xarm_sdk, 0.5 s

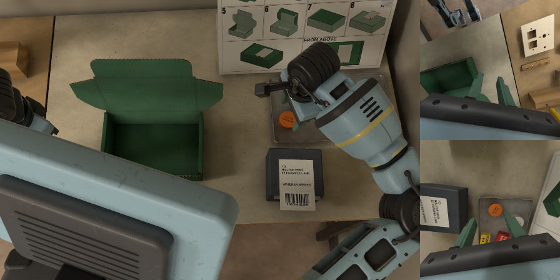R 526 -349 107, 0 2 -100, 95 31 1, 60. L 436 166 201, 0 -1 -100, 50 87 0, 30. Base. Camera 158 -172 978, 33 1 -94, -2 -100 -1
right.set_servo_cartesian([526.2, -349.4, 107.0, 179.6, -0.8, 107.8])
right.set_gripper_position(464)
left.set_servo_cartesian([436.5, 166.3, 201.2, -179.8, 0.3, 150.0])
left.set_gripper_position(231)
base.move(0.0, 0.0, 0.0)

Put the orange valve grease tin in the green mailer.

right.set_servo_cartesian([523.8, -349.1, 108.6, 179.5, -0.8, 107.8])
left.set_servo_cartesian([434.1, 166.2, 202.3, -179.8, 0.3, 150.0])
base.move(27.3, -1.4, -0.6)
